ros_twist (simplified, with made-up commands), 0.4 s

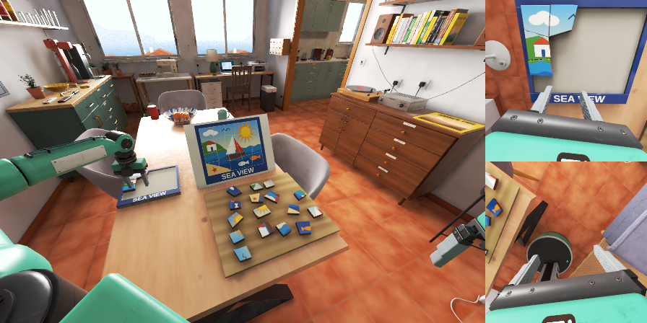R 424 -285 253, 0 0 -100, 0 -100 0, 110. L 452 679 69, 0 1 -100, 56 -83 -1, 56. Base. Camera 133 38 582, 74 34 -58, 41 -91 0

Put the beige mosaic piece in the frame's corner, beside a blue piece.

right_twist: {linear: {x: 0.000, y: 0.000, z: 0.000}, angular: {x: 0.00, y: 0.00, z: 0.00}}
right_gripper: {position: 0.110}
left_twist: {linear: {x: 0.050, y: -0.279, z: 0.002}, angular: {x: -0.01, y: 0.00, z: -0.90}}
left_gripper: {position: 0.056}
cmd_vel: {linear: {x: 0.000, y: 0.000}, angular: {z: 0.000}}
